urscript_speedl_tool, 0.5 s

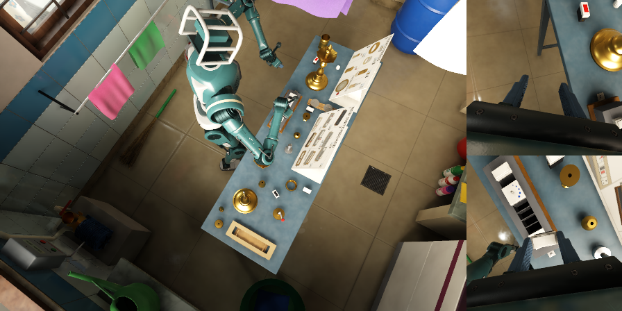R 212 1533 753, 20 96 18, 69 0 -72, 44. L 198 1564 1133, 44 85 30, 57 0 -82, 56. Base. Camera 2437, -6 95 31, 100 6 0

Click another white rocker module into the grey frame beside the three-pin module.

speedl(in_tool([0.011, -0.049, 0.087, 0.14, 0.00, -0.48]), a=5) # right
rq_move(166) # right
speedl(in_tool([0.000, 0.000, 0.000, 0.00, 0.00, 0.00]), a=5) # left
rq_move(125) # left
set_base([0.000, 0.000, 0.000])
